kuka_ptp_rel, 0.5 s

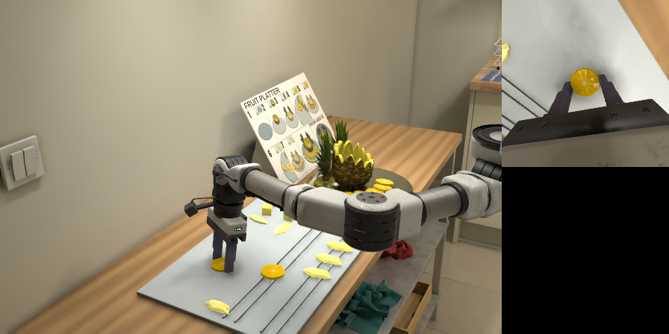R joints -68 94 92 89 95 87 -81, 771 262 26, 7 14 -99, 87 -50 -1, 51. Torso joints 608. Base. Camera 128 1129 718, 50 -78 -39, -85 -52 -4

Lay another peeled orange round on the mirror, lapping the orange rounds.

PTP_REL {A1 0.06, A2 2.49, A3 -2.25, A4 -0.58, A5 -2.47, A6 2.30, A7 0.68}
GRIP(47.9)
